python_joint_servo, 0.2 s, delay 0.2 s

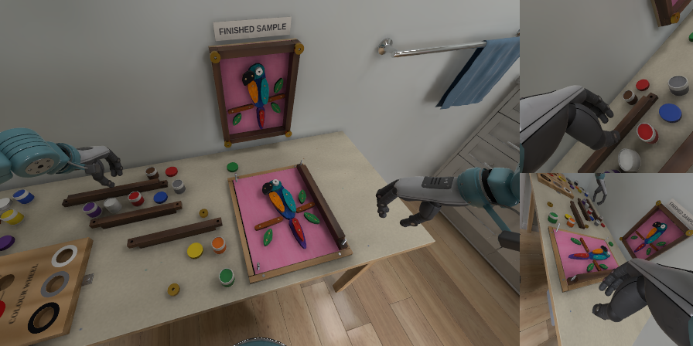R joints 102 88 -106 128 90 -43 -13, 400 -294 146, 0 0 -100, 65 76 0, 27, tips 15 26 125, 24 67 126, 6 68 125. L joints 88 72 -97 99 55 -45 49, 550 411 97, 0 0 -100, -100 -10 0, 25, tips 15 -26 124, 24 -67 125, 7 -67 126. Torso joints 263. Base. Head 0 49. Camera 164 0 555, 66 0 -75, 0 -100 0
right.servo_j([1.789, 1.530, -1.856, 2.230, 1.569, -0.748, -0.227])
right.gripper.move(0.027)
right.move_thumb(0.015, 0.026, 0.125)
right.move_index(0.024, 0.067, 0.126)
right.move_middle(0.006, 0.068, 0.125)
left.servo_j([1.542, 1.255, -1.691, 1.732, 0.964, -0.784, 0.860])
left.gripper.move(0.025)
left.move_thumb(0.015, -0.026, 0.124)
left.move_index(0.024, -0.067, 0.125)
left.move_middle(0.007, -0.067, 0.126)
torso.move(0.263)
base.move(0.000, 0.000, 0.000)
head.move(0.000, 0.849)

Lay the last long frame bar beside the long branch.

right.move_thumb(0.015, 0.025, 0.125)
left.servo_j([1.476, 1.218, -1.682, 1.597, 0.903, -0.768, 0.984])
head.move(-0.001, 0.849)
